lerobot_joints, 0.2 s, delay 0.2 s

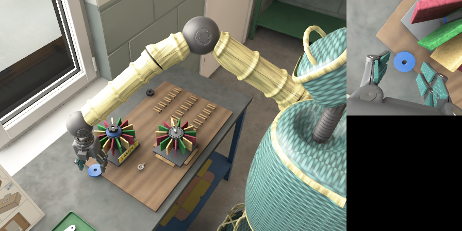R joints 126 -17 46 77 -33 -58 123, 703 314 58, 0 0 -100, -88 -47 0, 74. Torso joints 446. Camera 60 681 1046, 40 -56 -73, -81 -59 0
{"j1.pos": 126.2, "j2.pos": -17.1, "j3.pos": 45.9, "j4.pos": 76.7, "j5.pos": -33.1, "j6.pos": -57.6, "j7.pos": 122.7, "grip.pos": 66, "t1.pos": 446.0}

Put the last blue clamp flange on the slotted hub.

{"j1.pos": 125.8, "j2.pos": -17.3, "j3.pos": 45.6, "j4.pos": 76.8, "j5.pos": -33.4, "j6.pos": -56.9, "j7.pos": 122.8, "grip.pos": 66, "t1.pos": 446.5}
